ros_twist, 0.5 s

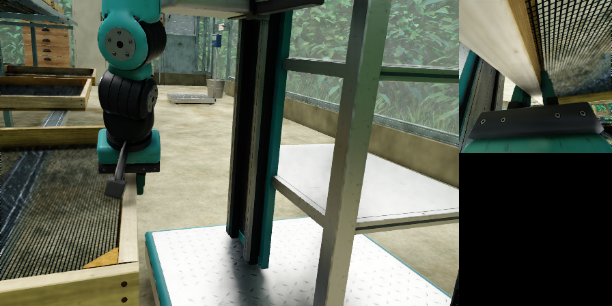R 393 99 426, -4 -45 -89, 100 -8 0, 21. Camera 439 745 659, -32 -91 -26, -95 32 6

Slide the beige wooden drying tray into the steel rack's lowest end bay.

twist: {linear: {x: 0.031, y: -0.004, z: 0.001}, angular: {x: 0.00, y: 0.00, z: 0.00}}
gripper: {position: 0.000}
